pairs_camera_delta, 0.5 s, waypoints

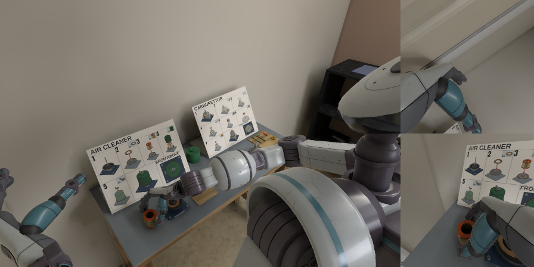R -204 340 1021, -37 91 19, -70 -41 59, 79, tips 22 9 153, 33 108 155, 9 108 154. L -313 91 485, -6 -62 78, 99 4 10, 119, tips 21 13 152, 30 -130 154, 6 -130 154. Base. Camera 914, -1 -82 -58

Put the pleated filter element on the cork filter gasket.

R: position x=+0 y=+0 z=+0 grip=-17 thumb thumb_x=+0 thumb_y=+9 thumb_z=+0 index index_x=+0 index_y=-8 index_z=+0 middle middle_x=+0 middle_y=-10 middle_z=+0 | L: position x=+0 y=+0 z=+0 | base forward=+0 left=+0 turn_left=+0.0
